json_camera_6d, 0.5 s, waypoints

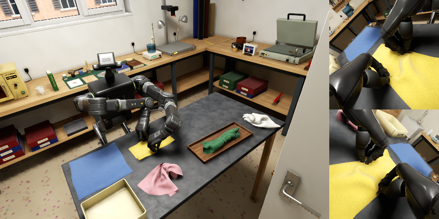R -109 181 1227, 16 87 47, -39 50 -77, 2, tips 15 39 125, 22 49 125, 4 63 125, -13 47 122, -28 49 110. L -50 221 1156, 3 78 63, 99 -8 6, 3, tips 15 -38 126, 22 -52 126, 4 -61 125, -13 -53 123, -28 -50 109. Base. Camera 823, -8 -84 -54
{"right": {"position": [-0.109, 0.181, 1.227], "rotation": [0.906, 0.066, -0.418, -0.394, 0.495, -0.774], "gripper": 0.002, "thumb": [0.015, 0.039, 0.125], "index": [0.022, 0.049, 0.125], "middle": [0.004, 0.063, 0.125], "ring": [-0.013, 0.047, 0.122], "little": [-0.028, 0.049, 0.110]}, "left": {"position": [-0.050, 0.221, 1.156], "rotation": [-0.095, -0.621, 0.778, 0.995, -0.083, 0.055], "gripper": 0.003, "thumb": [0.015, -0.038, 0.126], "index": [0.022, -0.052, 0.126], "middle": [0.004, -0.061, 0.125], "ring": [-0.013, -0.053, 0.123], "little": [-0.028, -0.050, 0.109]}, "base": [0.000, 0.000, 0.000]}

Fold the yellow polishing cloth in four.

{"right": {"position": [-0.109, 0.182, 1.228], "rotation": [0.906, 0.067, -0.418, -0.393, 0.496, -0.774], "gripper": 0.000, "thumb": [0.020, 0.078, 0.105], "index": [0.019, 0.028, 0.114], "middle": [0.004, 0.053, 0.121], "ring": [-0.013, 0.049, 0.122], "little": [-0.028, 0.051, 0.109]}, "left": {"position": [-0.049, 0.224, 1.158], "rotation": [-0.098, -0.623, 0.776, 0.995, -0.086, 0.057], "gripper": 0.000, "thumb": [0.020, -0.077, 0.106], "index": [0.019, -0.030, 0.116], "middle": [0.004, -0.051, 0.121], "ring": [-0.012, -0.046, 0.120], "little": [-0.028, -0.051, 0.109]}, "base": [0.000, 0.000, 0.000]}
